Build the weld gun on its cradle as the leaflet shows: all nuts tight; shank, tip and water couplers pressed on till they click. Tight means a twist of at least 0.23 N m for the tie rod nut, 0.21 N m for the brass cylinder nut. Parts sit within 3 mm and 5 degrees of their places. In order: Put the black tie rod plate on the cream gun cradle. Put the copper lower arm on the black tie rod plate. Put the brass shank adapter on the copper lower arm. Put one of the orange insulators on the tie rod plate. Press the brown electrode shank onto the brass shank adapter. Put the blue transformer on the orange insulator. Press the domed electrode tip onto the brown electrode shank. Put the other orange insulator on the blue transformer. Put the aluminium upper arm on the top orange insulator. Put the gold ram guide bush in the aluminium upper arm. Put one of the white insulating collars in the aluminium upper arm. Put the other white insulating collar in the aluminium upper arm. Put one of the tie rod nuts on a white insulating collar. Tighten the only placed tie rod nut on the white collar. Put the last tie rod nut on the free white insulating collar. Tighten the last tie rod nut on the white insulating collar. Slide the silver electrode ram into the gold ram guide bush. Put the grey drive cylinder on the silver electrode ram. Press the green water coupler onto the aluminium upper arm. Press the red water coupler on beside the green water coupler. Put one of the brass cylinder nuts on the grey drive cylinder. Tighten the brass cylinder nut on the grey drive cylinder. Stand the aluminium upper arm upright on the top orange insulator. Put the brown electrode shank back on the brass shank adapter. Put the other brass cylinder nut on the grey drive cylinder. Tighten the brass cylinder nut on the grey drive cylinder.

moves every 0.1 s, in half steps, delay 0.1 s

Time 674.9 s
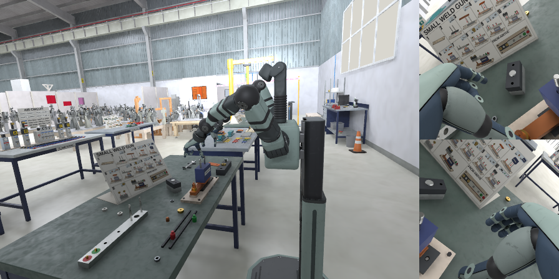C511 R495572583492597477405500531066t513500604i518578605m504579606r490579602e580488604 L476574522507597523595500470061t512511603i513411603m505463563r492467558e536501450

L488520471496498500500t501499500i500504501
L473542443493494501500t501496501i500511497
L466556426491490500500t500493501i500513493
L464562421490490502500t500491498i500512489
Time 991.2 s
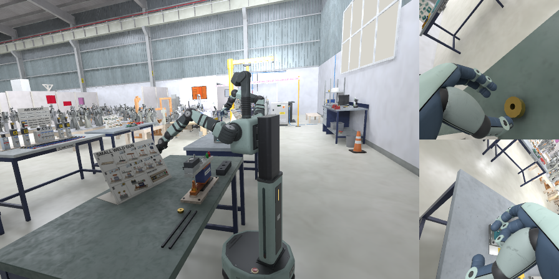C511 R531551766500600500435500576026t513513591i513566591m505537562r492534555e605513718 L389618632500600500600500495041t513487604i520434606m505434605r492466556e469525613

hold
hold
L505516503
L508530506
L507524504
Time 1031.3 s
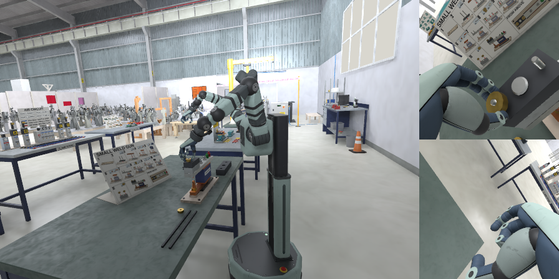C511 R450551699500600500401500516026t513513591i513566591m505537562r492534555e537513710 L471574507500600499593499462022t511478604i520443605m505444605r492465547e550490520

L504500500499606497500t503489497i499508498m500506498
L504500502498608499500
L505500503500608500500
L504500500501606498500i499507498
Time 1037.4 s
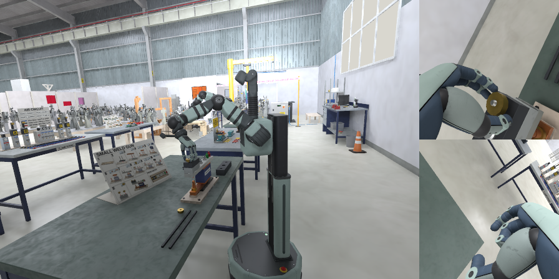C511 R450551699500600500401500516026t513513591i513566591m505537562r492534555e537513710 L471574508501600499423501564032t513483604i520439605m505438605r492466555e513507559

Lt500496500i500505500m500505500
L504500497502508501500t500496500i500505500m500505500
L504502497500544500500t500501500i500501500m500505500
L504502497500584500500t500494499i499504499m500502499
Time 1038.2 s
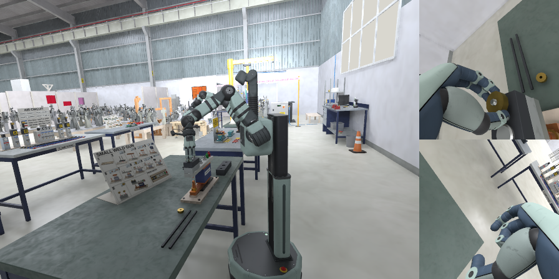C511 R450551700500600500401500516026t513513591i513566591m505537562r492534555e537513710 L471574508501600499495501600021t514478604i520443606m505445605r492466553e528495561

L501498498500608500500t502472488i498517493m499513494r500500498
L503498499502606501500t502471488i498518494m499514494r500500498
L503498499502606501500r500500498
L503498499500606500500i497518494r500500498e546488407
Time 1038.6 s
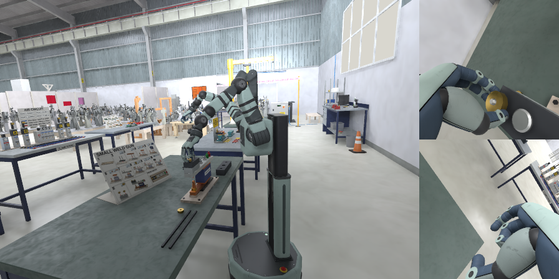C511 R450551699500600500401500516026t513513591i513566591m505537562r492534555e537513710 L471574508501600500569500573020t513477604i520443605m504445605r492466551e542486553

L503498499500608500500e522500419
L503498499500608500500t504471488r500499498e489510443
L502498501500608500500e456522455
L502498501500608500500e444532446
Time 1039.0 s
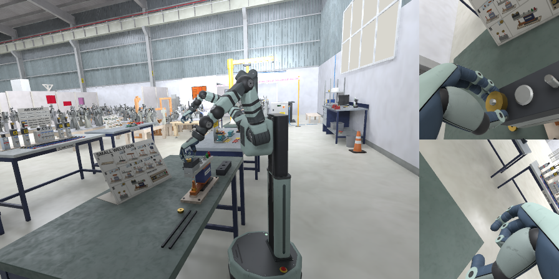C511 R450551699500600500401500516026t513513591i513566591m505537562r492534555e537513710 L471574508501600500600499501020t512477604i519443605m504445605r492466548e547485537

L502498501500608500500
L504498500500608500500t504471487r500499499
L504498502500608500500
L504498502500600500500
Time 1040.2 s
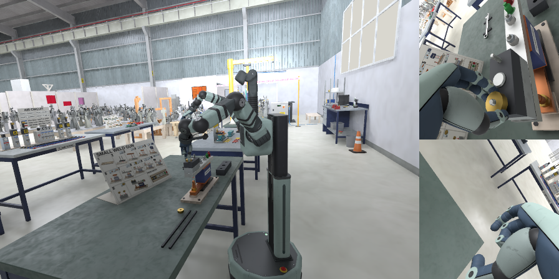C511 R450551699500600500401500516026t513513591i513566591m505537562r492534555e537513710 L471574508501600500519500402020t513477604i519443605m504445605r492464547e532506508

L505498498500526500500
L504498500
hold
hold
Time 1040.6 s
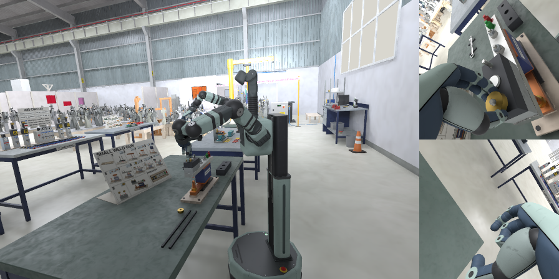C511 R450551700500600500401500516026t513513591i513566591m505537562r492534555e537513710 L471574508500600500500500400020t513477604i519443605m504445605r492464547e529514501

hold
Le505492503
Le512486504
Le514486503
hold
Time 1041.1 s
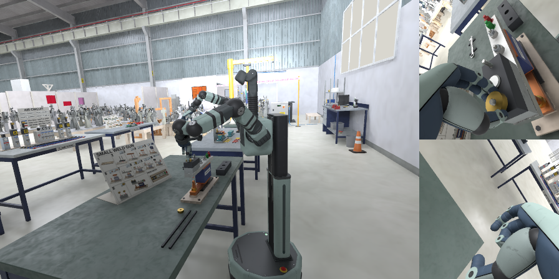C511 R450551699500600500401500516026t513513591i513566591m505537562r492534555e537513710 L471574508500600500500500400020t513477604i519443605m504445605r492464547e531512501

L504498500498512499500e504500497
L504498500498550499500
L504498500498572499500
L503498499498548499500
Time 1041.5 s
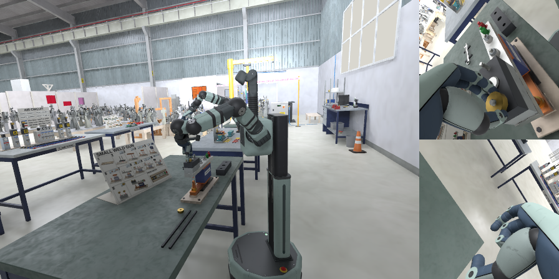C511 R450551699500600500401500516026t513513591i513566591m505537562r492534555e537513710 L471574508500600500483500401020t512477604i519443605m504445605r492464547e530514500

hold
hold
hold
L503500499500542500500t501472488i499519493
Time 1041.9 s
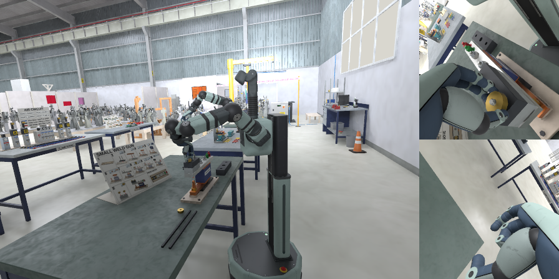C511 R450551700500600500401500516026t513513591i513566591m505537562r492534555e537513710 L471574508500600500462500407020t513477604i519443605m504445605r492464547e527518500

L503500499498578499500e455526522
L503498499499556497500
L504498500499520497500
hold
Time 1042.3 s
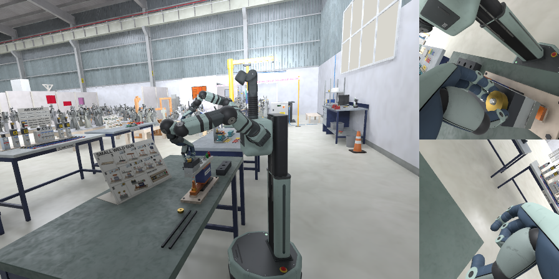C511 R450551700500600500401500516026t513513591i513566591m505537562r492534555e537513710 L471574508501600500432500427020t514477604i520443605m504446605r492464547e521521503

hold
L504500497500542500500e478494529
L504500497498578499500e463480558
L503498499498558499500t499472488
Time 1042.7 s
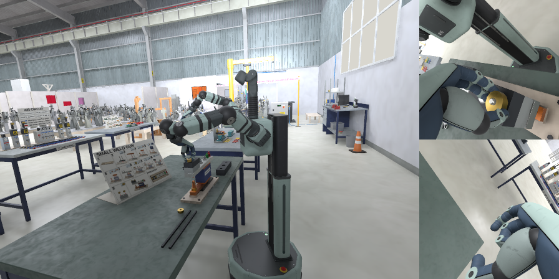C511 R450551699500600500401500516026t513513591i513566591m505537562r492534555e537513710 L471574508500600500422500437020t514477604i520442605m503446605r492464547e520520505

hold
L505498496500504500500t494472488m502511495
hold
L505498496498504499500e494498511
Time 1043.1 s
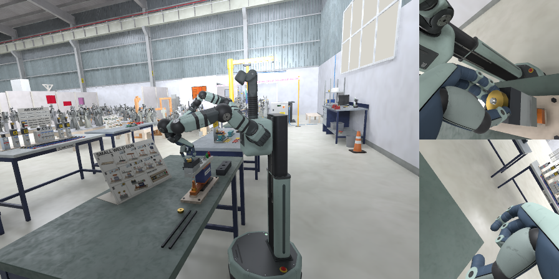C511 R450551700500600500401500516026t513513591i513566591m505537562r492534555e537513710 L470574508500600500409500459019t517476604i520443605m503446604r492464547e517518510

L504498497498514499500e492492520
L504498497498524499500t493472488
L505498496500520500500e491496518
hold
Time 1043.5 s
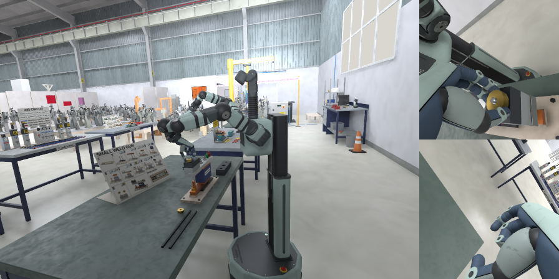C511 R450551700500600500401500516026t513513591i513566591m505537562r492534555e537513710 L470574508501600500405501467020t517476604i521443605m504446605r492464547e516517513

hold
hold
L505498496498514499500t492472488
L505498496498526499500
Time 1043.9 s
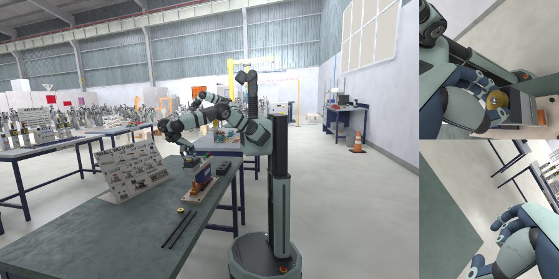C511 R450551700500600500401500516026t513513591i513566591m505537562r492534555e537513710 L470574508501600500404501470020t516476604i521443605m504446605r492464547e516517514

L505498496498520499500
hold
hold
L505500494500514500500t491472487i497520493
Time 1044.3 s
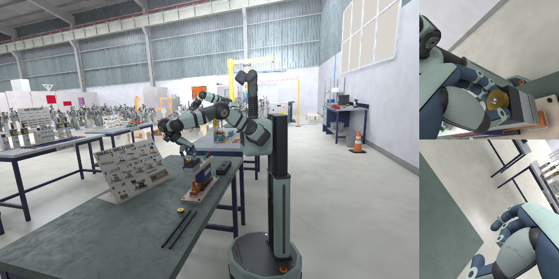C511 R450551700500600499401500516026t513513591i513566591m505537562r492534555e537513710 L470574509501600500402501482020t516477604i521442605m504446604r492464547e515516516

L505500496500526500500
L505498496498520499500
hold
Lt504476490i496524491m500512495
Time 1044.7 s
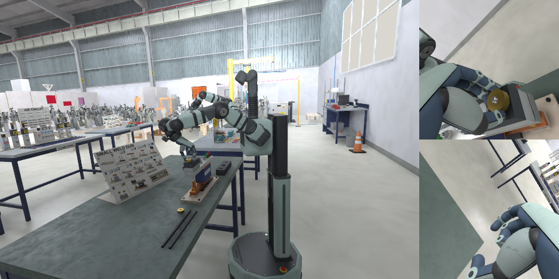C511 R450551700500600499401500516026t513513591i513566591m505537562r492534555e537513710 L471574509501600500400501494015t505473602i521442605m504448604r492464547e514515518

Lt515483494i496520494m500512495
Lt512491498m500512495
L495500493499500502500t511491498i497515495
L496502495t509500501i499509497m499505497r500500502e497494510
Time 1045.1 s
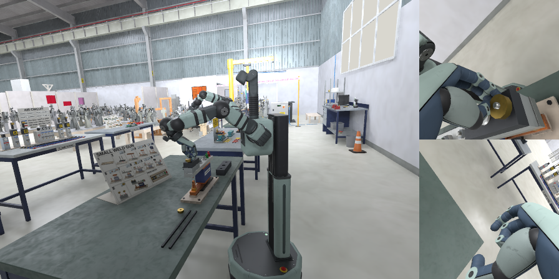C511 R451550700500600500401500516026t513513591i513566591m505537562r492534555e537513710 L472574509501600500400501495000t502455596i519450605m506451604r492464547e514515519

L498502499t509519507i501495500m500493500r500501504e500490513
L499500502t507531509i501484501m500483502r500501504e500492513
L499498502t507535509i501483501m500484502r500501505e499494511
L496498498t509540508i500489500m499490501r500501505e499498506
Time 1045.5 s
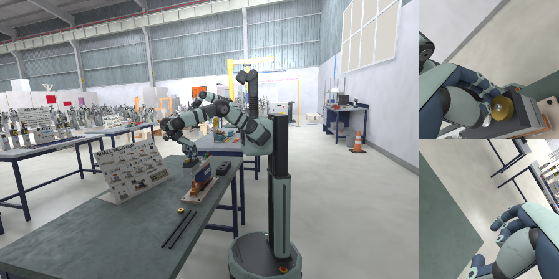C511 R450551699500600500401500516026t513513591i513566591m505537562r492534555e537513710 L472574509501600500400501496000t504456596i520445605m506445604r492465550e514513521

Lt509538505m499496500e496504503
L491504491t513539503
Lt517539502
L491510486t521536500
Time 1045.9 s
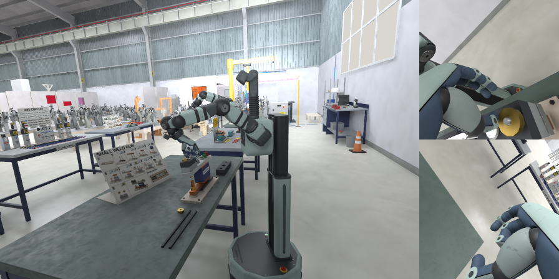C511 R451551700500600499401500516026t513513591i513566591m505537562r492534555e537513710 L472572510500600500400500497029t501476601i520434605m505435605r492466555e514513521

Lt524528498
L498506486t525520498
Lt525512498
Lt524507499
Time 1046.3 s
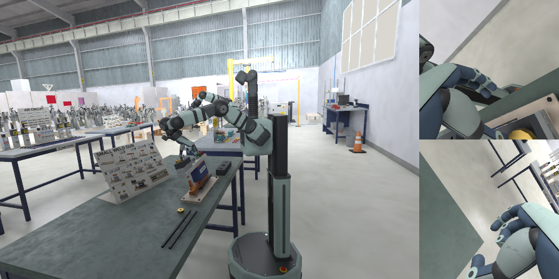C511 R450551700500600499401500516026t513513591i513566591m505537562r492534555e537513710 L471574510501600500400501498053t500500603i520434605m505434605r492466555e513514522

Lt522503499
L503500490t518497500
Lt506490501
Lt495486502
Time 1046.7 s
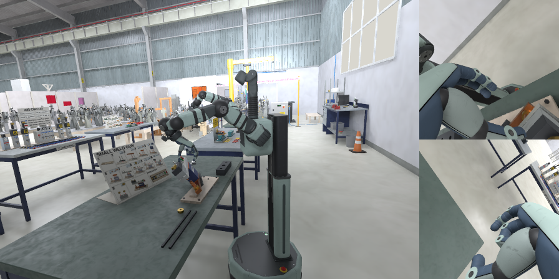C511 R450551699500600500401500516026t513513591i513566591m505537562r492534555e537513710 L471574508501600500400501496057t521504602i520434605m505434605r492466555e514514521

Lt492487502
hold
Lt496495500
hold
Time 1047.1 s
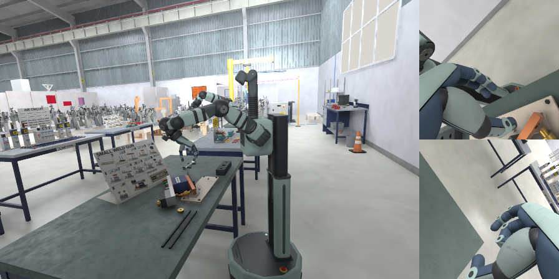C511 R450551700500600500401500516026t513513591i513566591m505537562r492534555e537513710 L471573508500600499400500495042t515489605i520434605m505434605r492466555e514513521

hold
Lt499500500
B501502499
B502509498
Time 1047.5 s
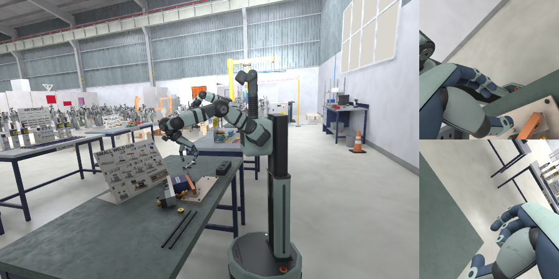C511 R450551699500600500401500516026t513513591i513566591m505537562r492534555e537513710 L471574508501600499400501495040t513487604i520434605m505434605r492466555e514513521

B505519496
B508528494
B511537492
B513546490
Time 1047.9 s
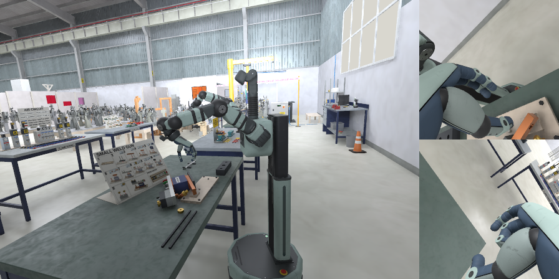C511 R450551695500600499401500517026t513513591i513566591m505537562r492534555e537513703 L468573503500600499400500496040t513487605i520434605m505434605r492466555e511513514

B515553488
B516557487
B518560486
B519564485
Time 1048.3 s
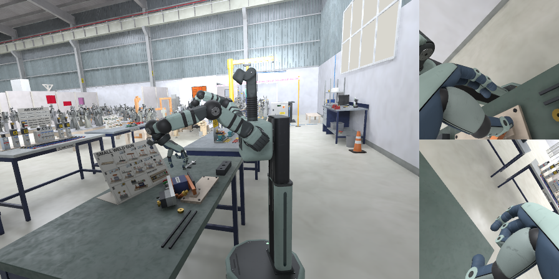C511 R447551675500600500402500520026t513513591i513566591m505537562r492534555e535513682 L459574484501600499400501499040t513487605i520434605m505434605r492466555e503513494

B519565485
B518564485
B518562486
B517559487
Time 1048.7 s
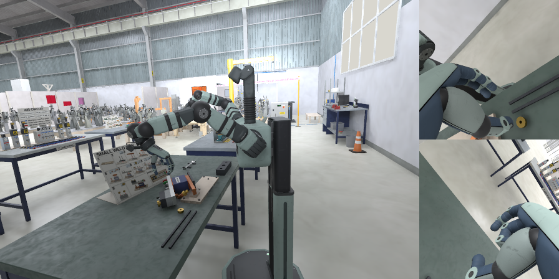C511 R444551653500600500403500525026t513513591i513566591m505537562r492534555e531513656 L447574461501600499400501504040t513487605i520434605m505434605r492466555e491513470

B515554488
B513547489
B512540491
B509532493
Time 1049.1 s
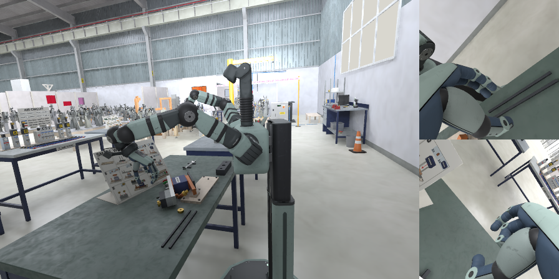C511 R440550633500600500404500528026t513513591i513566591m505537562r492534555e528513634 L436574441501600500400501508040t513487605i520434605m505434605r492466555e480513449

B506522495
B504513497
hold
hold
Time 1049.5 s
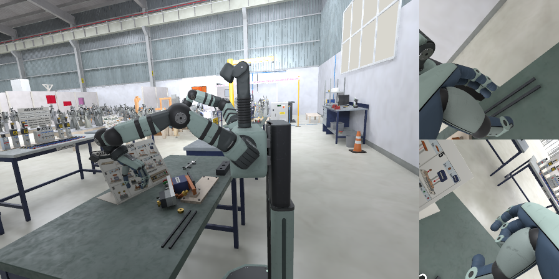C511 R438550625500600500405500530026t513513591i513566591m505537562r492534555e526513624 L431574433501600500400501509040t513487605i520434605m505434605r492466555e475513440

hold
hold
hold
hold
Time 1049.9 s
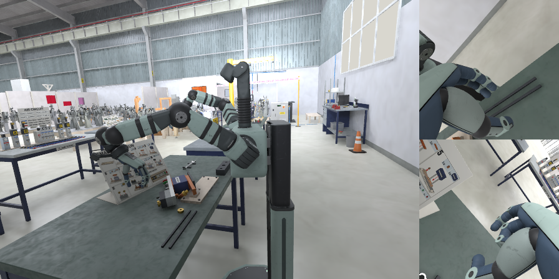C511 R438551626500600499405500530026t513513591i513566591m505537562r492534555e526513624 L431573434500600499400500509040t513487605i520434605m505434605r492466555e475513440

Lt500502500i500498500m500499500
Lt500508501i500491502m500494501r500501508
Lt500516500i499484501m499486501r499494530
Lt500520499i498484499m498480500r498473544
